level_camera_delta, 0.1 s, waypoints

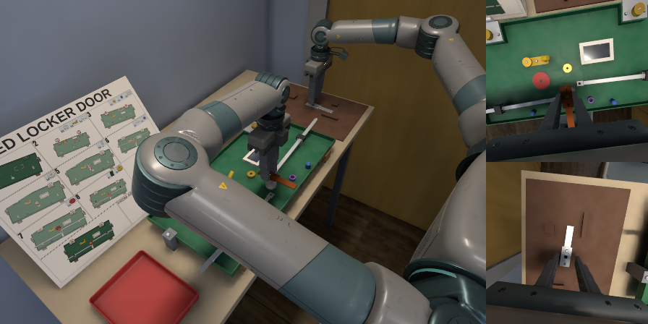R 254 677 1071, 0 100 0, -63 0 -78, 40. L 44 617 608, 0 100 0, 58 0 81, 27. Camera 686, -3 69 73, 100 5 0

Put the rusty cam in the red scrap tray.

R500500500500500500500 L458499462500500500473
